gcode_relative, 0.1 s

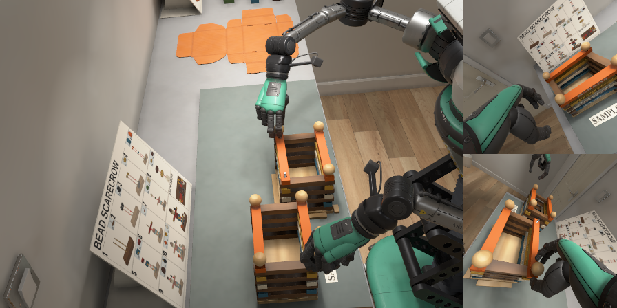R 546 -79 1011, -1 0 -100, 34 94 0, 36, tips 15 21 124, 24 72 125, 7 72 125, -10 40 66, -21 39 60. L 491 397 1050, 0 -1 -100, -100 0 0, 44, tips 15 -17 125, 24 -76 125, 6 -77 125, -10 -40 66, -22 -39 59. Base. Camera 624 978 1886, 4 -74 -67, -100 3 -10

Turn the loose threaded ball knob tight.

T1 G91 G1 X0.0 Y0.0 Z0.0 A-0.1 B-0.4 C11.8 S36.2
